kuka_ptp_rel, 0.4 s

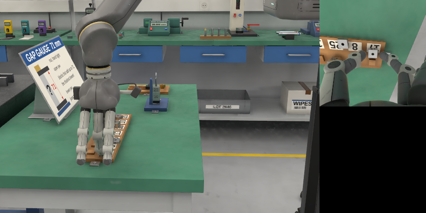R joints -26 77 15 59 -35 54 -62, 636 375 890, 0 -1 -100, -2 100 -1, 32, tips 0 -29 176, 30 124 157, 0 27 178, -30 124 157. Torso joints 979. Base. Camera 441 1365 1298, 5 -95 -30, -100 -5 -1

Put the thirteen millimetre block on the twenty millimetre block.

PTP_REL {A1 -0.10, A2 0.50, A3 -0.02, A4 -0.51, A5 -0.01, A6 0.00, A7 -0.03}
GRIP(29.5)
SET_thumb({thumb_x 0.0, thumb_y 2.6, thumb_z 0.1})
SET_middle({middle_x 0.0, middle_y -3.2, middle_z -0.1})
